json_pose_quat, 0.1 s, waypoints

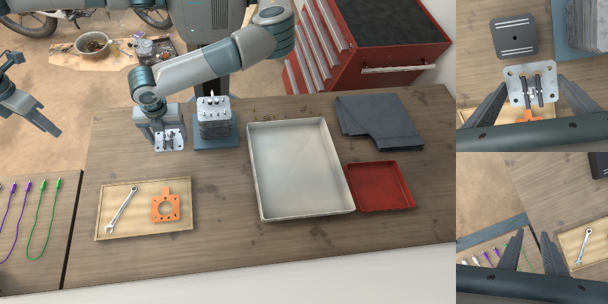R 559 -511 227, 0 0 -100, 52 85 0, 33. L 577 -183 136, 0 0 -100, 2 100 0, 96. Base. Camera 973 -44 813, -43 7 -90, 12 99 2
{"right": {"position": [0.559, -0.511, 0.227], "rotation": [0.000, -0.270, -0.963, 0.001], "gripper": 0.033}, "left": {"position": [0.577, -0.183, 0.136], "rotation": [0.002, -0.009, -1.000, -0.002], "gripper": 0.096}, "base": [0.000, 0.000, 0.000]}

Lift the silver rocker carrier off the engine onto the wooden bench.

{"right": {"position": [0.558, -0.511, 0.227]}, "left": {"position": [0.589, -0.204, 0.084], "rotation": [0.000, -0.003, -1.000, -0.001], "gripper": 0.080}, "base": [0.000, 0.000, -0.001]}
